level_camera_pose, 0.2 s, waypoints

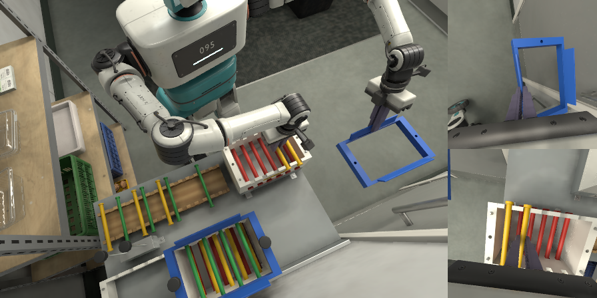R 154 749 305, 0 100 2, -92 1 -39, 12. L 498 734 368, 13 94 -32, 36 -34 -87, 5. Base. Camera 912, -4 93 37, 100 4 0
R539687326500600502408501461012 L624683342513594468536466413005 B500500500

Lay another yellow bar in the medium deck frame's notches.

R538688326500600501408501461021 L624683342513594468536466413000
